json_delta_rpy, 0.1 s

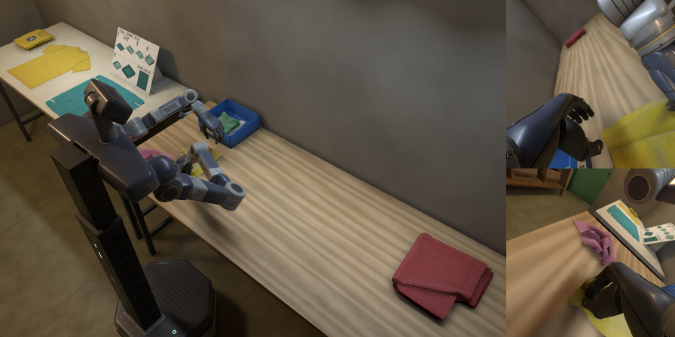R 370 94 829, 0 0 -100, -8 100 0, 3, tips 15 35 125, 21 53 126, 4 52 126, -13 47 122, -28 49 109. L 567 102 919, 0 0 -100, -13 99 0, 47, tips 15 -16 124, 21 -77 125, 4 -78 125, -13 -78 122, -27 -80 110. Base. Camera -460 -1228 2305, 50 52 -69, 68 -73 -6

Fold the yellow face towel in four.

{"right": {"position": {"x": -0.3, "y": -0.2, "z": 0.4}, "grip": 0.00}, "left": {"grip": 0.48}}
